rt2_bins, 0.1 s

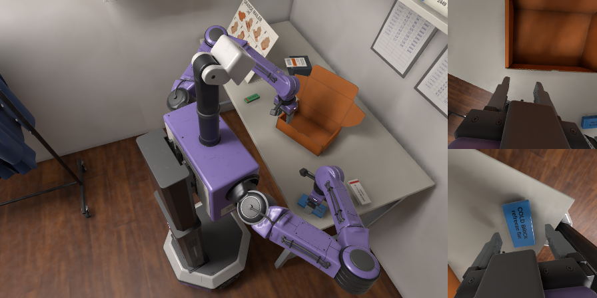R 369 -263 45, 0 0 -100, -92 -39 0, 89. L 488 104 137, 17 2 -98, 13 -99 0, 50. Base. Camera -188 -466 1086, 30 48 -82, 86 -52 1

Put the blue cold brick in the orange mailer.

0 128 128 121 128 128 128 13 128 128 128 128 128 128 118 128 128 128
